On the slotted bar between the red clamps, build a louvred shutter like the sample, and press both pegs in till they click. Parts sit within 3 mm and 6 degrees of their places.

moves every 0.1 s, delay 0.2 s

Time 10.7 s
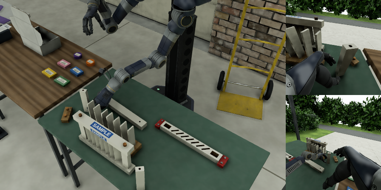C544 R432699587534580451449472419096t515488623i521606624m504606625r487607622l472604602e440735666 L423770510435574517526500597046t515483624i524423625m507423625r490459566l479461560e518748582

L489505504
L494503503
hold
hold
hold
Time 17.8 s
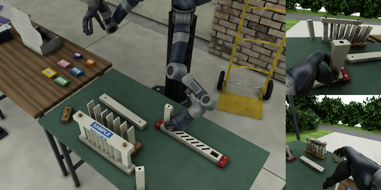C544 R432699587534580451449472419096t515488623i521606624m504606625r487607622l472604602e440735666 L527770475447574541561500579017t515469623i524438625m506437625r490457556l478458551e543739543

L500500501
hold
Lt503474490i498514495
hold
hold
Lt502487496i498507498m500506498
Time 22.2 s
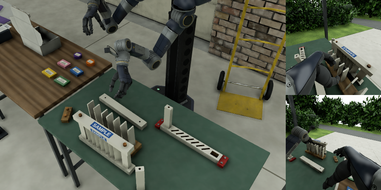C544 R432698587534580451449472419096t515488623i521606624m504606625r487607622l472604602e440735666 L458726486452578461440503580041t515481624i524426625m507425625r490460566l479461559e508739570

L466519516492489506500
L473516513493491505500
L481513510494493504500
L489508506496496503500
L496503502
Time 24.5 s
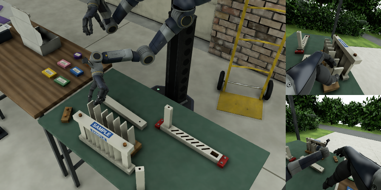C544 R432699587534580451449472419096t515488623i521606624m504606625r487607622l472604602e440735667 L432745491457563435420507560027t515474624i524433625m507433625r490460566l479461559e500733574

Lt499506502i501497501m500497502r500500501l500500501
Lm500498501
Lt499504502i501500501m500501501
Lt500497500m500504500
Lt500495500m500505500
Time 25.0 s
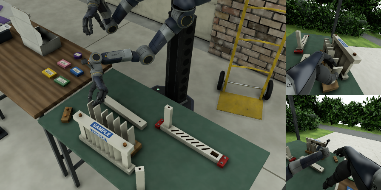C544 R432699587534580451449472419096t515488623i521606624m504606625r487607622l472604602e440735667 L431745490457563435420507560021t515471624i524434625m506435625r490460566l478461560e500732573

Lt500495500i500505500m500504500
Lt500496500m500504500
Lt500496500i500504500m500505500
Lt500496500i500505500m500505500
Lt500496500i500505500m500505500
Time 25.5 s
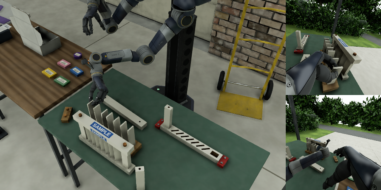C544 R432699587534580451449472419096t515488623i521606624m504606625r487607622l472604602e440735667 L431745490457563435420507560008t515465624i524441625m506442625r490460566l478461560e500733573

Lt500501500i500505500m500499500
Lt500497499i499501499m500502499
Lt501491497i498503499m500504498r500500499l501500498
Lt502484495i498504498m500507497r500500497l501500497
Lt502484495i499506498
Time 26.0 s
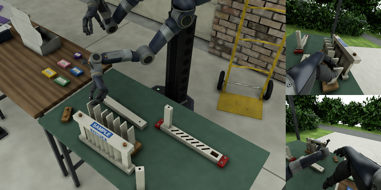C544 R432699587534580451449472419096t515488623i521606624m504606625r487607622l472604602e440735667 L431745490457563435420507560005t515465625i524445626m506444625r490460566l478461560e500733573

Lt501485495i499507497m499507497r500500497l501500497
R501501500 L502498501t501486495r500500497
R502508498501500498500 L501490501l500500498
R503517496503501496500 L501482500m500508496r500500497l500500498
R504528494504501494500 L501473500
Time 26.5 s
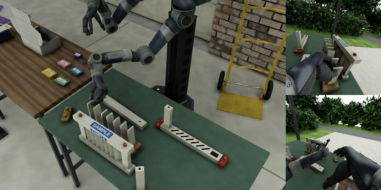C544 R432699587534580451449472419096t515488623i521606624m504606625r487607622l472604602e440735667 L431745490457563435420507560002t515462624i524445625m506445625r490460561l479461556e500733573

R505537492505501492500 L500468499r500499497l500499498
R506543490506501491500 L497459496500502500500
R505545489507501491500 L495453492500504500500
R505542490506501491500 L497448489500506500500r499499498l500499498
R504536492505501492500 L500447488500507500500
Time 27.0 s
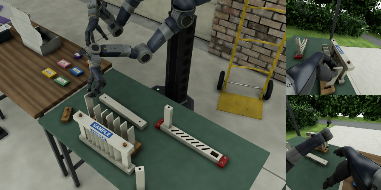C544 R434718583545579458445487418096t515488623i521606624m504606625r487607622l472604602e449742668 L430727489456563436421507561002t515462624i524445625m507445625r490459558l479460553e497728572

R504526494504501495500 L508448486500508500500
R503517496503501497500 L517450484500508501500
R502508498 L526454483500508501500r500498499l500499500
L533459482500508500500
R501499501500500500500 L540466483500508500500
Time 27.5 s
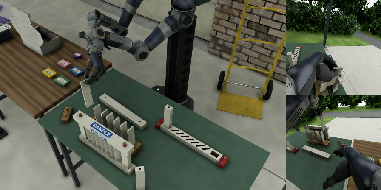C544 R436733579553577463443500418096t515488623i521606624m504606625r487607622l472604602e456747668 L433700481447563443431506572002t515462624i524445625m507445625r490458556l478459551e492720566

R501499501 L545471483500507500500
L549476484500507500500
L551480485500507500500
L552484485500506500500
L552485485500506500500
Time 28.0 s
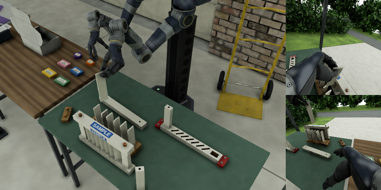C544 R436733579553576463443500418096t515488623i521606624m504606625r487607622l472604602e456747668 L456684472440563451441506581002t515462624i524445625m507445625r490457556l478458551e495718558

L552486485500506500500
L552486486500506500500
L552486486500506500500
L552485486500506500500
L553488486500507500500
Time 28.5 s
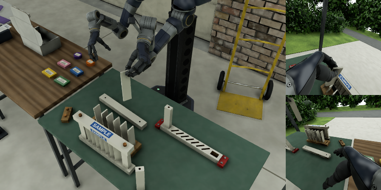C544 R436733579553576463443500418096t515488623i521606624m504606625r487607622l472604602e456747668 L484676464434563459451506587002t515462624i524445625m507445625r490457556l478458551e501715547

L553491487500507500500
L554496488500507500500
L554503490500507501500
L551514493500507501500
L547524497500507500500
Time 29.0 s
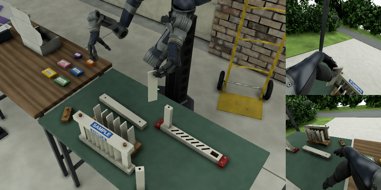C544 R436733579553576463443500418096t515488623i521606624m504606625r487607622l472604602e456747668 L510672457430563467462505592002t515462624i524445625m507445625r490457556l478458551e511707532

L539534501500507500500
L530542505500506500500
L521548509500505500500
L515550512500504500500
L510551513500504500500
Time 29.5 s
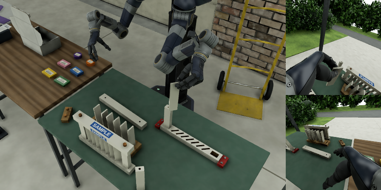C544 R437733579553577463443500418096t515488623i521606624m504606625r487607622l472604602e456747668 L534690457425563478475505597002t515462624i524445625m507445625r490457556l478458551e524713528

L507552513500504500500i499506498
L505552514501503500500
L504551514501503500500e500527526
L504548513500503500500e501523525
L504543511500503500500e503520523
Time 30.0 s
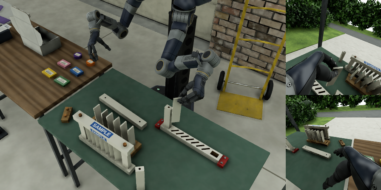C544 R436733579553577463443500418096t515488623i521606624m504606625r487607622l472604602e456747668 L538718463424563483482504598002t515462624i524445625m507445625r490457556l478458551e527730539

L503532509e503515518
L502521507500501499500e502510512
L501510504500501499500
hold
hold
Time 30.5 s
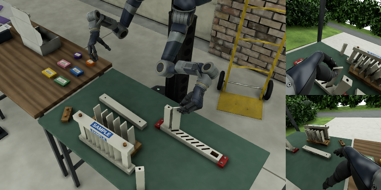C544 R436733579553577463443500418096t515488623i521606624m504606625r487607622l472604602e456747668 L540737468424563486486504599002t515462624i524445625m507445625r490457556l478458551e528740550

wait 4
R500499502 L499498502
hold
hold
hold
L501502501500501501500
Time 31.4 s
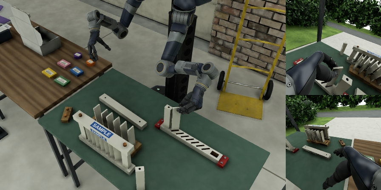C544 R436733579553577463443500418096t515488623i521606624m504606625r487607622l472604602e456747668 L539737468424563487486504599002t515462624i524445625m507445625r490457556l478458551e528740550

L501505500501501501500
L501506500
L501504501
L500504502
L500505502
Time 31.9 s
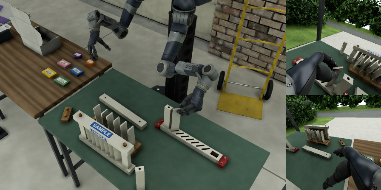C544 R436733579553577463443500418096t515488623i521606624m504606625r487607622l472604602e456747668 L539739468423563488487503599002t515462624i524445625m507445625r490457556l478458551e528740550

L500506501
L500507501
L500507501
L501505501
L501502501
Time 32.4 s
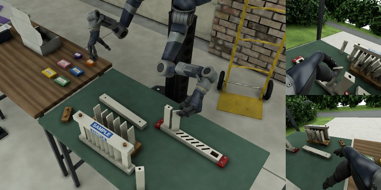C544 R436733579553577463443500418096t515488623i521606624m504606625r487607622l472604602e456747668 L539743468423563488487503599002t515462624i524445625m507445625r490457556l478458551e529742552

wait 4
Lt501493498i499503499m499504498
Lt499500500i500501500m500501500
Lt500502500i500498500m500498500
Lt500503500i500497500m500497500
hold
hold
L501499502m500499500r500501502l500500502
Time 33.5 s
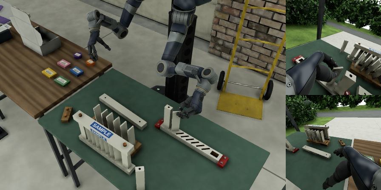C544 R436733579553577463443500418096t515488623i521606624m504606625r487607622l472604602e456747668 L539744468423563488487503599007t515464625i524443625m507443625r490457556l478458551e529742553

L503499502r500502506l501502505
L504499501r500502504l501503505
L502499501r500502507l501502505
Ll500500503
Lr500501505l500500502
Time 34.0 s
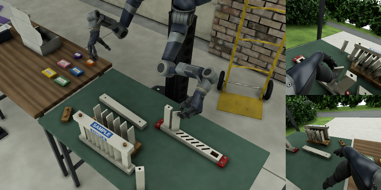C544 R436733579553577463443500418096t515488623i521606624m504606625r487607622l472604602e456747668 L540744468423563488487503599009t515466624i524441626m507441625r490459560l478460555e529742552

Lr500500502l500500502
hold
Lt500506500i499493500m500494500
hold
hold
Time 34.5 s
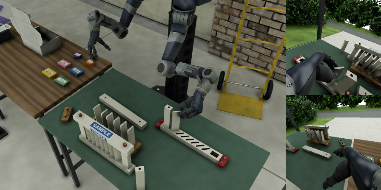C544 R436733579553577463443500418096t515488623i521606624m504606625r487607622l472604602e456747668 L540744468423563488487503599009t515466624i524441626m507441625r490460566l478461559e529742552

Li500498500
hold
hold
L504495501
L510487502
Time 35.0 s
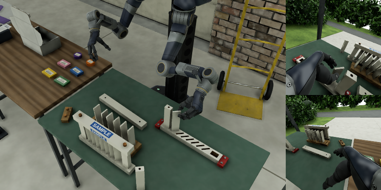C544 R436733579553577463443500418096t515488623i521606624m504606625r487607622l472604602e456747668 L540744468423563488487503599021t515471624i523435626m507435625r490460566l478461559e529742552

L514480503
R501499502 L513475503
L505475501
L494479500500499500500
R500500501 L480486500500497500500
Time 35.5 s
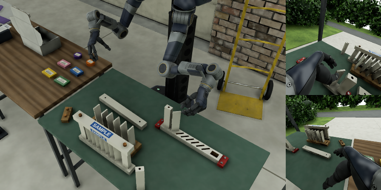C544 R436733579553577463443500418096t515488623i521606624m504606625r487607622l472604602e456747668 L544738468423563488487503599022t515471624i524435626m507435625r490460566l478461559e531739547

L467494500499495500500
L457498500499493500500e475508528
L451499501500492500500e474508534
L447498504500491500500e478509538
L447498507499490500500e482509541
